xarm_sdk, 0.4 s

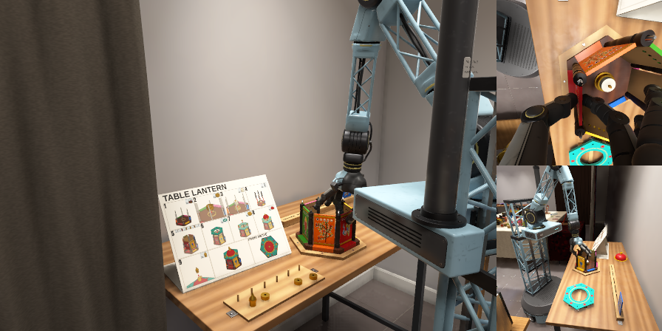R 491 53 927, 9 2 -100, 93 35 9, 1, tips 0 -14 176, 30 115 164, 0 11 179, -30 115 164. Base. Camera -551 699 1377, 94 -26 -21, -27 -96 -2
arm.set_servo_cartesian([490.5, 53.3, 926.6, 174.8, 0.5, 110.6])
arm.set_gripper_position(8)
arm.move_thumb(0.0, -13.9, 175.6)
arm.move_index(30.3, 115.2, 164.5)
arm.move_middle(0.0, 10.7, 178.7)
arm.move_ring(-30.3, 115.2, 164.4)
base.move(0.0, 0.0, 0.0)

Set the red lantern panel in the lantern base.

arm.set_servo_cartesian([490.6, 53.4, 926.0, 174.8, 0.5, 110.6])
arm.set_gripper_position(36)
arm.move_thumb(0.0, -17.1, 175.9)
arm.move_index(30.3, 114.5, 165.1)
arm.move_middle(0.0, 13.7, 178.1)
arm.move_ring(-30.3, 114.3, 165.5)
base.move(0.1, 0.0, 0.0)
